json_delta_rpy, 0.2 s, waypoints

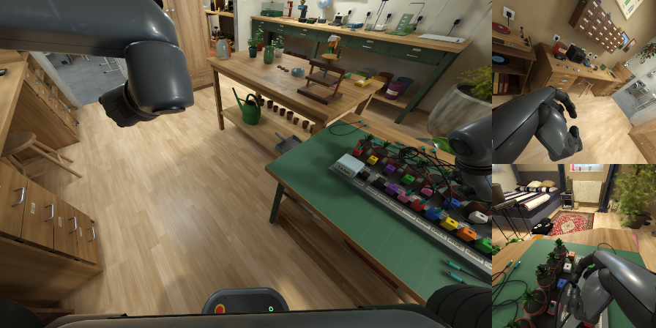R 378 -613 147, 43 -36 -83, -82 -53 -20, 0, tips 17 34 107, 25 56 108, 6 45 63, -14 43 56. L 508 241 344, 90 19 -40, 31 -91 27, 5, tips 17 -31 108, 25 -61 109, 6 -44 75, -13 -40 66. Base. Head -1 47. Camera 129 -2 524, 68 -2 -74, -3 -100 0

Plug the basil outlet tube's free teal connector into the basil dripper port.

{"right": {"position": {"x": -11.5, "y": -45.9, "z": -39.7}, "rotation": {"roll": -8.1, "pitch": -9.2, "yaw": 7.3}, "grip": 0.01, "thumb": {"thumb_x": 3.5, "thumb_y": 12.5, "thumb_z": -5.5}, "index": {"index_x": -1.0, "index_y": -12.0, "index_z": -7.5}, "middle": {"middle_x": 0.0, "middle_y": 0.0, "middle_z": -0.1}, "ring": {"ring_x": 0.2, "ring_y": -0.8, "ring_z": 0.7}}, "left": {"position": {"x": 0.3, "y": 0.7, "z": 0.5}, "thumb": {"thumb_x": 0.3, "thumb_y": -0.4, "thumb_z": -0.3}, "index": {"index_x": 0.6, "index_y": 0.0, "index_z": 0.0}, "middle": {"middle_x": 0.0, "middle_y": 0.1, "middle_z": 0.1}, "ring": {"ring_x": -0.3, "ring_y": 0.1, "ring_z": -1.0}}, "base": {"forward": 0.0, "left": 0.0, "turn_left": 0.1}}
